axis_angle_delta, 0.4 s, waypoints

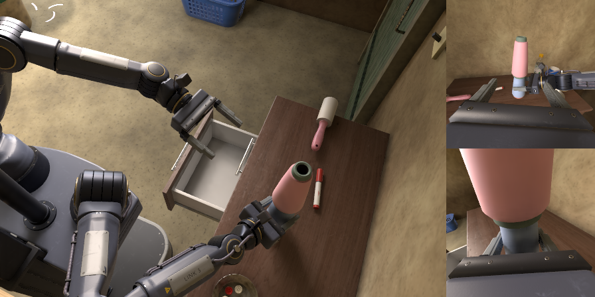R 238 -637 1017, 83 -44 -36, -47 -88 0, 67. L 273 -439 1192, -22 -94 -25, -97 23 -3, 100. Camera -133 -592 1879, 47 18 -86, 39 -92 3

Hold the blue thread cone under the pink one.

right position: 0.9 7.3 -0.1; rotation: 0.02 -0.03 1.00 10.3; gripper: 5.7
left position: -1.1 -3.1 -0.7; rotation: 0.44 0.89 -0.06 1.8
